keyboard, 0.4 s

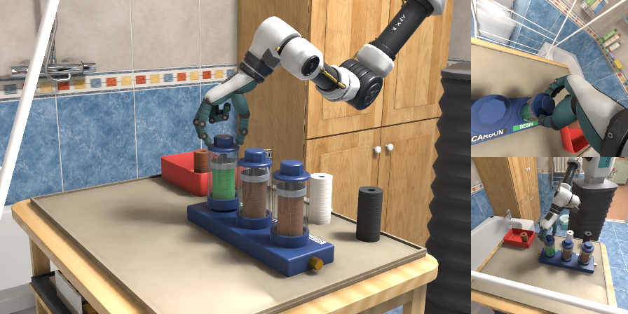R -23 250 1107, 0 100 1, -100 0 -3, 49, tips 15 15 124, 24 78 125, 7 79 125, -10 40 63, -22 40 58. Base. Camera 1244, 0 25 97, 100 0 0

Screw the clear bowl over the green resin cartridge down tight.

> d1 q45 x1 ring 0 0 3
